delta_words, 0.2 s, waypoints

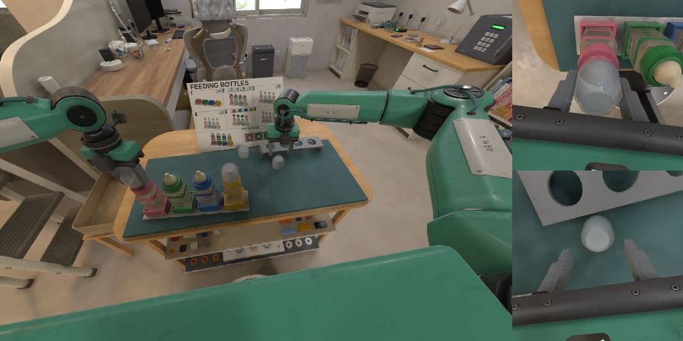R 97 483 506, 0 100 1, 100 0 10, 67. L -346 388 292, 1 100 -9, 100 -2 -6, 51. Base. Camera 1283, 0 76 64, 100 0 0

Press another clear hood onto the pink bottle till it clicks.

R down 1 L down 13 tipaway 0 close 11 B500500500
